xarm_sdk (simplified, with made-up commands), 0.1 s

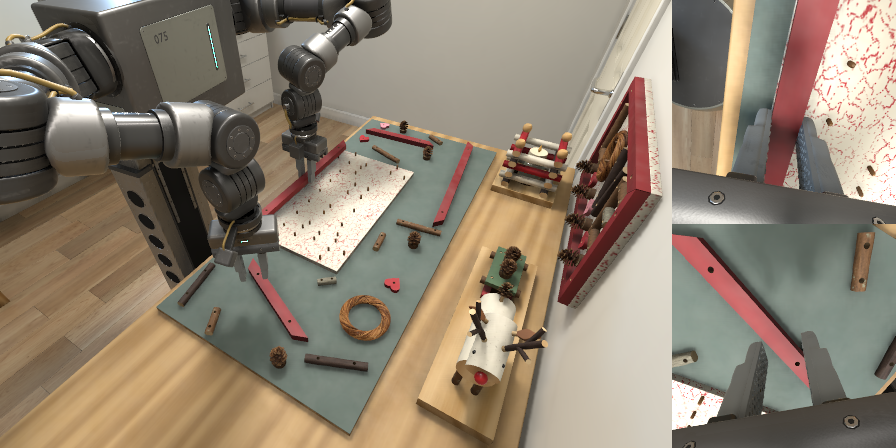R 448 -295 103, 0 0 -100, -84 -54 0, 29. L 363 79 61, 0 0 -100, 99 -13 0, 21. Base. Camera 768 -634 630, -30 67 -68, 91 41 0
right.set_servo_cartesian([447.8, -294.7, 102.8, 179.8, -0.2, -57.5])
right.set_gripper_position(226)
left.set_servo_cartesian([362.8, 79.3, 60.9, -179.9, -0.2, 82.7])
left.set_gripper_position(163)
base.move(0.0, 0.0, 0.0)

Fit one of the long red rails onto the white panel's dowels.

right.set_servo_cartesian([447.8, -294.9, 102.7, 179.8, -0.2, -57.5])
left.set_servo_cartesian([363.0, 79.3, 58.7, -180.1, 0.2, 83.2])
left.set_gripper_position(0)
